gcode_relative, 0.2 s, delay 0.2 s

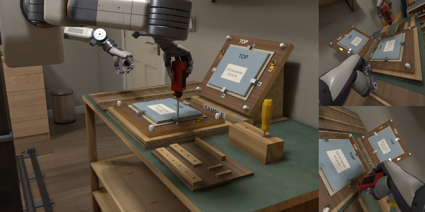R 502 -152 231, 7 -16 -99, 90 43 0, 35, tips 13 20 124, 22 70 125, 5 72 125, -11 72 121, -27 68 110. L 470 270 161, 9 -24 -97, -63 74 -24, 5, tips 17 -33 106, 18 -61 108, 6 -43 74, -9 -40 65, -22 -39 59. Base. Camera -81 -1177 493, 43 85 -30, 89 -45 0

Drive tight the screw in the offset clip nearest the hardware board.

T1 G91 G1 X0.0 Y0.0 Z0.0 A0.0 B0.0 C0.0 S20.0
T2 G91 G1 X0.0 Y0.0 Z0.0 A0.0 B0.0 C0.0 S4.7
